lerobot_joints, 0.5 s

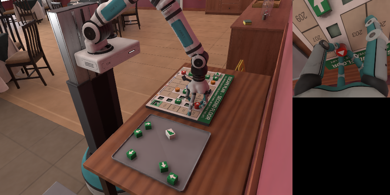R joints -16 49 99 0 32 -6, 581 147 42, 0 0 -100, 93 36 0, 27, tips 0 -20 146, 89 -29 145, 13 18 146, -13 18 146, -89 -29 145. Torso joints 746. Base. Camera 956 -676 689, -55 63 -55, 78 61 -9
{"j1.pos": -15.7, "j2.pos": 48.7, "j3.pos": 99.2, "j4.pos": 0.2, "j5.pos": 31.9, "j6.pos": -5.5, "grip.pos": 17, "thumb_x.pos": 0.0, "thumb_y.pos": -20.1, "thumb_z.pos": 146.4, "index_x.pos": 89.1, "index_y.pos": -28.8, "index_z.pos": 145.3, "middle_x.pos": 13.3, "middle_y.pos": 18.1, "middle_z.pos": 145.9, "ring_x.pos": -12.8, "ring_y.pos": 17.9, "ring_z.pos": 145.9, "little_x.pos": -88.9, "little_y.pos": -29.1, "little_z.pos": 144.6, "t1.pos": 746.3, "forward.pos": 0.0, "left.pos": 0.0, "turn_left.pos": 0.0}

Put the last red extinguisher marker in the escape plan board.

{"j1.pos": -15.6, "j2.pos": 50.0, "j3.pos": 98.8, "j4.pos": 0.3, "j5.pos": 31.0, "j6.pos": -5.6, "grip.pos": 17, "thumb_x.pos": 0.0, "thumb_y.pos": -21.1, "thumb_z.pos": 146.4, "index_x.pos": 89.1, "index_y.pos": -28.6, "index_z.pos": 145.3, "middle_x.pos": 13.4, "middle_y.pos": 19.0, "middle_z.pos": 145.9, "ring_x.pos": -12.8, "ring_y.pos": 19.0, "ring_z.pos": 145.9, "little_x.pos": -89.0, "little_y.pos": -29.2, "little_z.pos": 144.5, "t1.pos": 746.2, "forward.pos": -0.1, "left.pos": -0.1, "turn_left.pos": 0.0}
